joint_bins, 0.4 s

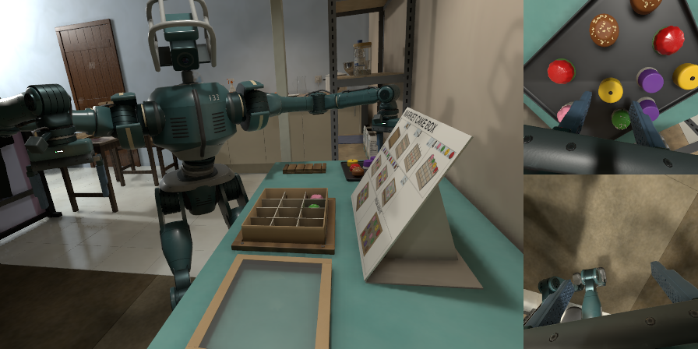R joints 120 71 -108 112 -77 96 -139, 397 -338 163, 0 0 -100, -1 -100 0, 110. L joints 109 107 -102 85 83 -96 -102, 251 662 76, 0 1 -100, -98 -18 0, 54. Torso joints 267. Base. Camera 1153 -169 373, -90 32 -29, 36 93 -9

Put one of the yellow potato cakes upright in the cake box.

128 128 128 128 128 128 128 255 126 128 124 127 129 133 129 126 128 128 128 128
